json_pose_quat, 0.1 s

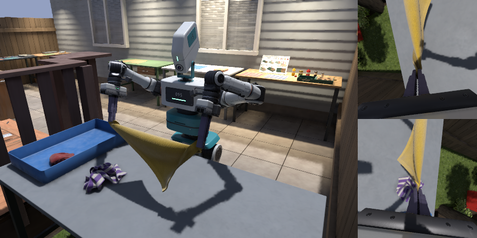R 598 -94 313, 38 17 -91, 92 -3 38, 3. L 595 398 314, 42 3 -91, -91 0 -42, 5. Base. Camera 1315 779 739, -77 -52 -37, -55 83 -1
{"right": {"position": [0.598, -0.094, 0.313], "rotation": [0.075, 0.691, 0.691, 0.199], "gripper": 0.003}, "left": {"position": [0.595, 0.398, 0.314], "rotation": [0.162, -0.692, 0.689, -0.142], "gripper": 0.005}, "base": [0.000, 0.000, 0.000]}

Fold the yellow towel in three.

{"right": {"rotation": [0.076, 0.691, 0.691, 0.200], "gripper": 0.000}, "left": {"rotation": [0.162, -0.691, 0.690, -0.141], "gripper": 0.000}}
